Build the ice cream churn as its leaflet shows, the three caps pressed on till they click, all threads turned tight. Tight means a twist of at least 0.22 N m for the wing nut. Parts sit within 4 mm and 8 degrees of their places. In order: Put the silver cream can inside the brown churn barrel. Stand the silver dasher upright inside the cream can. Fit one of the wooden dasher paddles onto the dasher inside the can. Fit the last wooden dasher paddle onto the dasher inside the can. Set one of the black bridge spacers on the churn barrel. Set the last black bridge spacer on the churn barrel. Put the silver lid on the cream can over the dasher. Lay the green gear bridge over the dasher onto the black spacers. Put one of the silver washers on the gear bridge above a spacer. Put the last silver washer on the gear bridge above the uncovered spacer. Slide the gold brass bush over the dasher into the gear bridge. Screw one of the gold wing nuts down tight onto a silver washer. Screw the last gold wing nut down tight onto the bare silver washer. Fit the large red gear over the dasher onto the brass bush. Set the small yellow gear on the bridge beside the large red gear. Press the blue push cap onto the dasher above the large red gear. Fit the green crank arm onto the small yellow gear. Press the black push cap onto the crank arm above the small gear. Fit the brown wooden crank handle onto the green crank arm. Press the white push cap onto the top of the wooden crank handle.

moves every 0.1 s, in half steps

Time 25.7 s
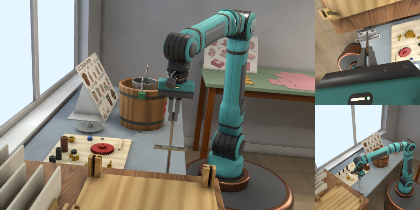C518 R520599515500600501400500505007

R502502477
hold
R501502498
hold
hold
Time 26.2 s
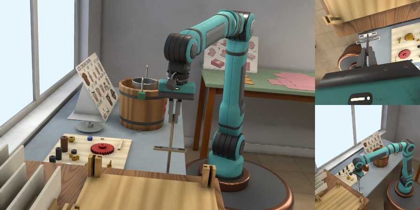C518 R520599511500600500400500505007

R500484503
R500464507500498500500
R498432526500492500500
R495412551500486500500
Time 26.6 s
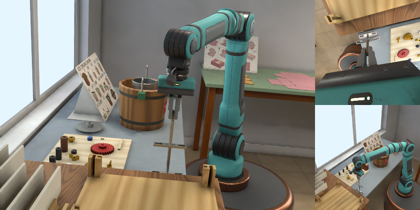C518 R520594512500600501400500503007

R489400582500478500500
R484400605499472502500
R481408620499468502500
R480414627500464500500
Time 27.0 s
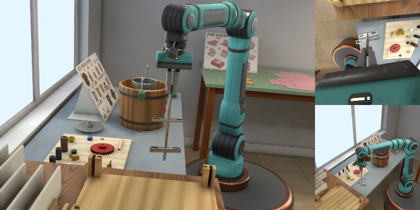C518 R517577529500600500401500487007

R480422632500462500500
R479426636500458500500
R479430639500456500500
R478434641502454501500
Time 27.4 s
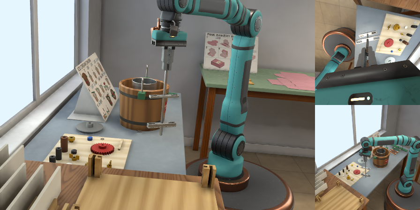C518 R513564553501600500407501463007

R478438641500454503500
R478438641500452503500
R479440643500452500500
R476444644500450500500
